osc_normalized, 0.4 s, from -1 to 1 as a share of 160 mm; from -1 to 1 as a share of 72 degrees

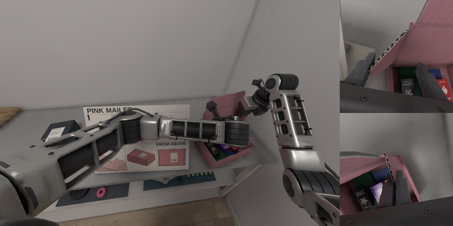R 570 -254 175, 30 9 -95, 29 -96 0, 2. L 470 -76 164, 67 20 -71, 29 -96 0, 70. Base. Head 10 42. Camera 122 15 544, 73 13 -67, 17 -98 0

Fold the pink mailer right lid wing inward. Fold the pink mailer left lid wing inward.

[0.000, 0.000, 0.000, 0.000, 0.000, 0.000, 1.00, -0.014, -0.009, -0.002, 0.000, 0.000, 0.000, 0.45, 0.000, 0.000, 0.000, 0.000, 0.000]
